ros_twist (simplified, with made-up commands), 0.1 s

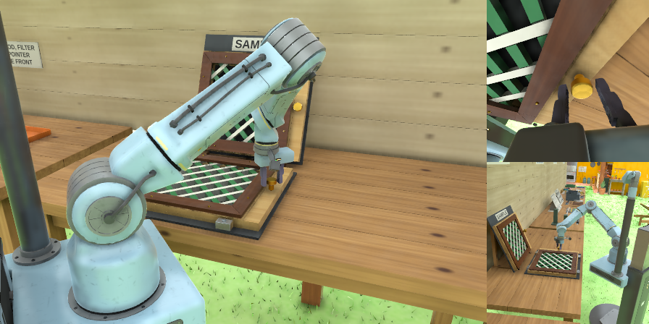R 519 234 65, 1 1 -100, 99 -11 1, 39. Base. Camera -24 -606 524, 45 81 -37, 87 -49 0

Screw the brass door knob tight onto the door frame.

twist: {linear: {x: 0.011, y: 0.001, z: 0.000}, angular: {x: 0.00, y: 0.00, z: 0.00}}
gripper: {position: 0.039}
cmd_vel: {linear: {x: 0.000, y: 0.000}, angular: {z: 0.00}}
